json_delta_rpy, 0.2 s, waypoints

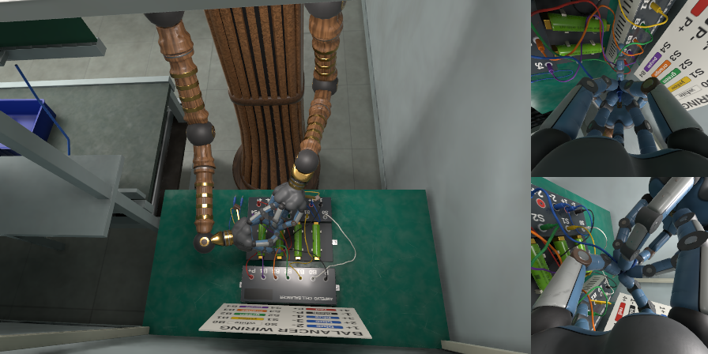R 623 84 230, -26 94 -23, 78 34 53, 4, tips 0 -11 161, 117 0 176, -1 12 161, -119 0 176. L 612 84 249, 61 -38 -69, 53 85 0, 8, tips 0 14 178, 17 -1 179, 0 -14 177, -13 1 178. Base. Camera 931 175 1466, -39 -11 -92, -4 99 -10

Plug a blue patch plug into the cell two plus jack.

{"right": {"position": {"x": -0.9, "y": 0.9, "z": 0.4}, "rotation": {"roll": 0.1, "pitch": 0.1, "yaw": 0.1}, "grip": 0.07, "thumb": {"thumb_x": 0.0, "thumb_y": -7.6, "thumb_z": 1.1}, "index": {"index_x": 23.1, "index_y": 0.0, "index_z": -14.9}, "middle": {"middle_x": 1.1, "middle_y": 6.0, "middle_z": 0.4}, "ring": {"ring_x": -21.4, "ring_y": 0.0, "ring_z": -13.3}}, "left": {"position": {"x": 1.0, "y": -1.0, "z": -0.4}, "rotation": {"roll": -0.2, "pitch": -0.2, "yaw": 0.0}, "grip": 0.00, "thumb": {"thumb_x": 0.0, "thumb_y": -16.1, "thumb_z": -9.8}, "index": {"index_x": -26.8, "index_y": 0.3, "index_z": -16.4}, "middle": {"middle_x": 0.8, "middle_y": 22.6, "middle_z": -13.7}, "ring": {"ring_x": 23.4, "ring_y": -0.5, "ring_z": -14.5}}}
